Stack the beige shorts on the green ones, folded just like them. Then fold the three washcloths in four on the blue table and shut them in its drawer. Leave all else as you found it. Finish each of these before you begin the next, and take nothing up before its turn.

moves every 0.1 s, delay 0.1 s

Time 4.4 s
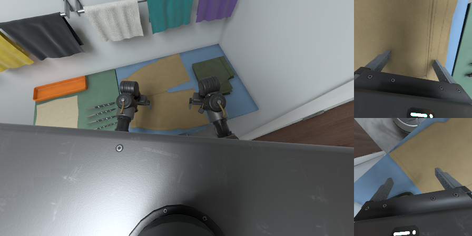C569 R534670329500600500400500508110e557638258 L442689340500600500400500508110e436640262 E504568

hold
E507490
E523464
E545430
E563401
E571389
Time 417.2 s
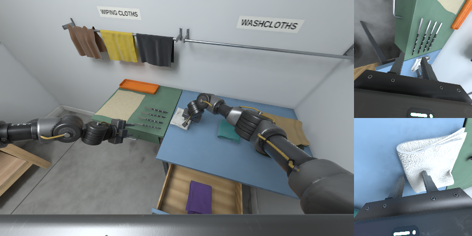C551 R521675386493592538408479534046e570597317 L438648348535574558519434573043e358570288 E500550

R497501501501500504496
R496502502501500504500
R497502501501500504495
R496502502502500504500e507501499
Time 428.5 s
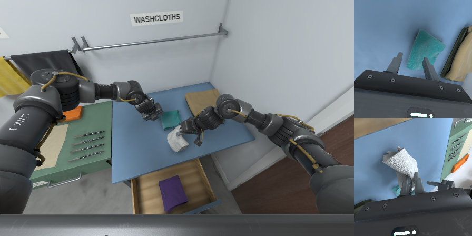C551 R501645337441580514420446474008e599598309 L472657378517591537589470533053e411563325 E500550

L516520515499510509503
L509525509500506505500
L503523504500503502500
L499515500
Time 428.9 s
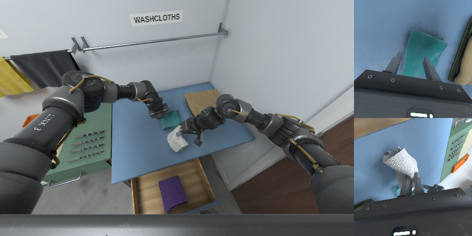C551 R501645337441580514420446474008e599598309 L477664383511593534595480523056e427566327 E500550

hold
hold
hold
hold
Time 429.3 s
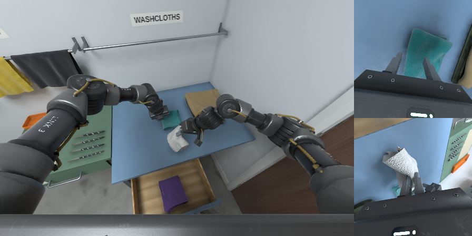C551 R501645337441580514420446474008e599598309 L477667383511593534595480523056e428569327 E500550

L500500500
hold
hold
L500503500
L500506500
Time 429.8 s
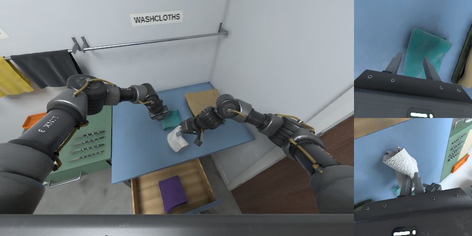C551 R501645337441580514420446474008e599598309 L477667383511593534595480523056e428569327 E500550

L500511500
L499513500
L499515500
L499515499
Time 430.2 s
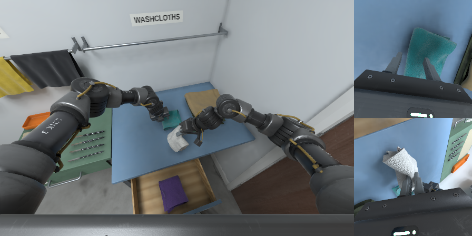C551 R501645337441580514420446474008e599598309 L477671384511593534595480523056e429571327 E500550

L500512500
L500509500
L500505500
hold
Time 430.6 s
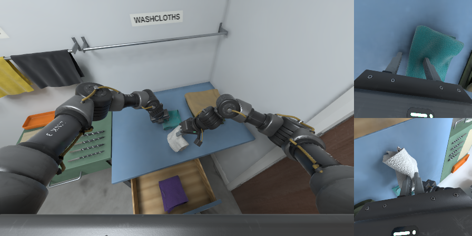C551 R501645337441580514420446474008e599598309 L477675384511593534595480523056e430575326 E500550

hold
L501502500500500499494
L502502501500500498490
L503502501501500497500
L503501501501500497492
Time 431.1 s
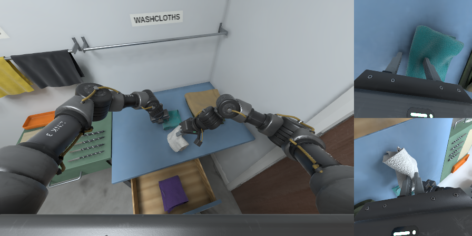C551 R501645337441580514420446474008e599598309 L477675384512593534595479523049e430575326 E500550

L503501501501500497500
L503501501501500497495
L504501501501500497500
L503501501501500496495
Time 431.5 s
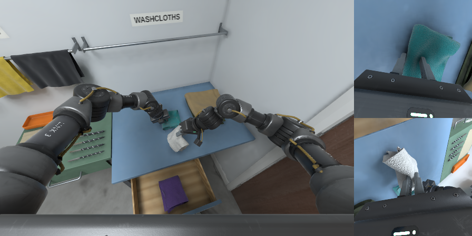C551 R501645337441580514420446474008e599598309 L478675384516592536594475522036e428576326 E500550

L503501500501500495500e494500500
L503501500501500495496
L503501500501500494500
L503501501501500494494
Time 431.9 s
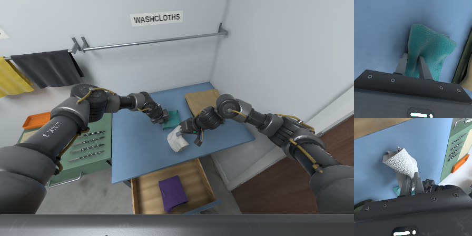C551 R501645337441580514420446474008e599598309 L479675384521591537593470522028e426576325 E500550

L504501501502500492500
L503502501502500491495
L503502500502500491500
L502501500502500492493
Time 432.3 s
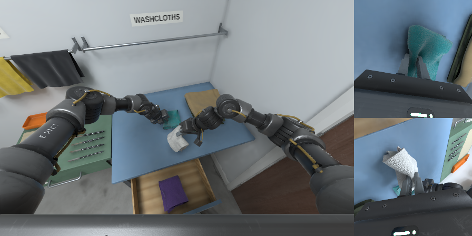C551 R501645337441580514420446474008e599598309 L481675385529587539589460521020e421578324 E500550

L503501500
L502501501500500497500
L503501501500500499500
hold
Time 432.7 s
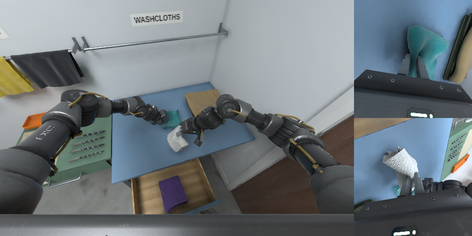C551 R501645337441580514420446474008e599598309 L481675385536584540586454521017e418580323 E500550

hold
L500501500500500500492
hold
hold
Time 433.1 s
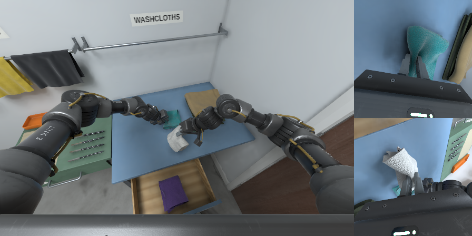C551 R501645337441580514420446474008e599598309 L482675385536584541586453521017e418580323 E500550

hold
hold
hold
L500501500500500500492
hold
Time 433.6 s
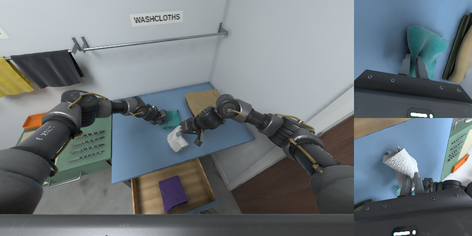C551 R501645337441580514420446474008e599598309 L482675385536584541586453521015e418580323 E500550

L500501500500500500493
L500502500499500501493
L500502500499500501493
hold
L500501500500500500500
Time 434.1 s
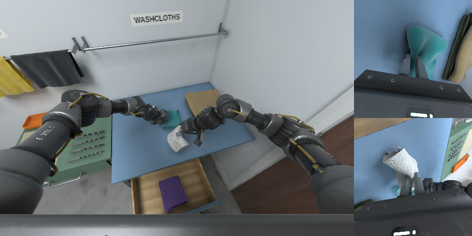C551 R501645337441580514420446474008e599598309 L482675385536584540586453521013e418580323 E500550

hold
hold
L500502499
hold
L501498500
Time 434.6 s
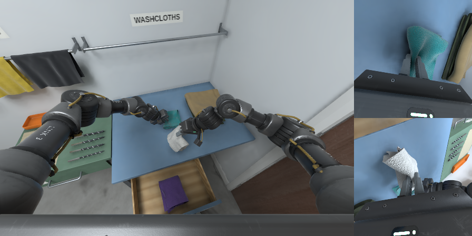C551 R501645337441580514420446474008e599598309 L482674385536584541586453521013e418580323 E500550

L502492500
L504482501
L507473501
L512466502
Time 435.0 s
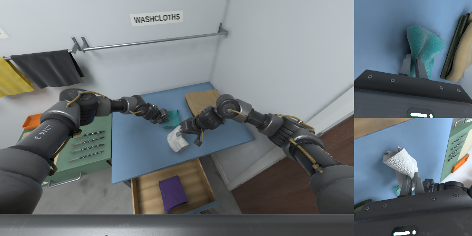C551 R501645337441580514420446474008e599598309 L482672385536584540586453521013e417578324 E500550

L516465503501500500500
L515465503
L511465501501499500500
L505464498502499500500
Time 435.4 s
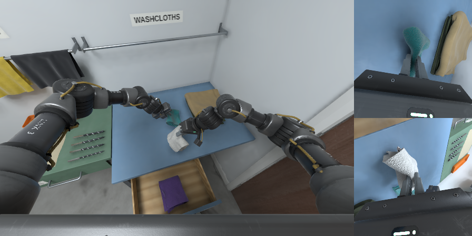C551 R501645337441580514420446474008e599598309 L487659386536584541586453520013e418570326 E500550

L499464496502498499500e489475501
L490469491e480476498
L480480486501498499500
L472491481
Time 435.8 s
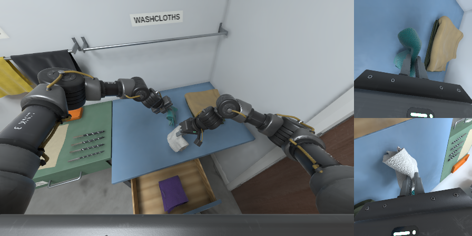C551 R501645337441580514420446474008e599598309 L488646384536582544585452521013e414561326 E500550

L469497480500498500500
L468498481
L469499480
L469499479500499499500
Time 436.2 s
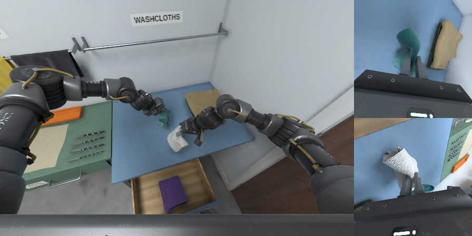C551 R501645337441580514420446474008e599598309 L477644377535582545585452523013e402559322 E500550

L470499477
L471500475499498500500e470496485
L473500473e472495485
L477500471500498500500e474495485
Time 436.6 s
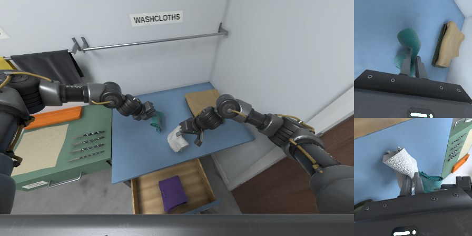C551 R501645337441580514420446474008e599598309 L465643369534582546584452524013e389558317 E500550

L480500469e474500483
L483500468e476500484
L483501466499499500500
L485501466
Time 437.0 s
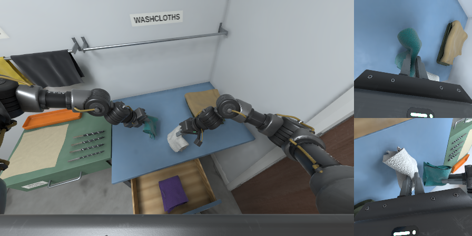C551 R501645337441580514420446474008e599598309 L457643358534582546584452525013e379557311 E500550

L487501465499498500500
L489501468
L492501474
L495501483
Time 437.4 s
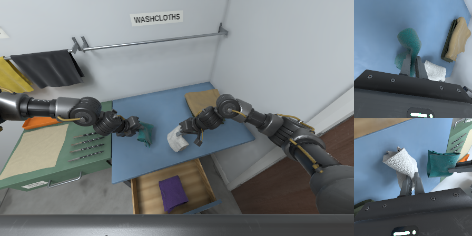C551 R501645337441580514420446474008e599598309 L452643345533582546583452527013e372558305 E500550

hold
L499500498
L500500500500499500500
hold
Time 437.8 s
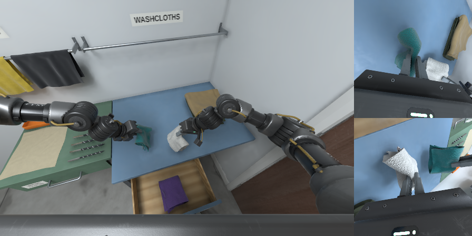C551 R501645337441580514420446474008e599598309 L451644341533582546584452527013e370558303 E500550

hold
hold
hold
hold
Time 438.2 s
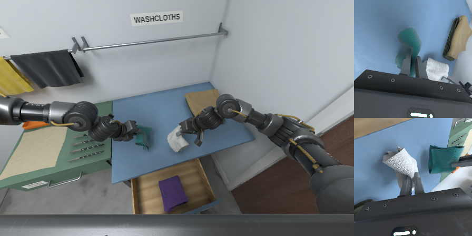C551 R501645337441580514420446474008e599598309 L450644341532582547583452527013e370559303 E500550

hold
hold
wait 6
B499500500
B491500500
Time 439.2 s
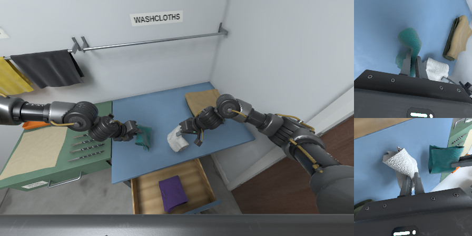C551 R501645337441580514420446474008e599598309 L450644341532582546583452527013e370559303 E500550

B478500500
B463500499
B451500499
B443500500
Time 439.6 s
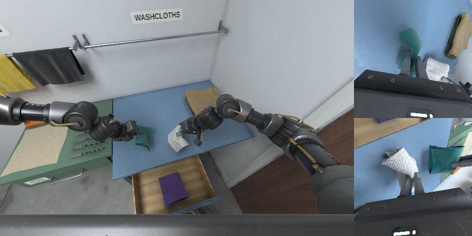C551 R501645336441580513420445475008e599598307 L450644340532583546583452527013e370558301 E500550

B438500500
B438500500
B441500500
B451500500
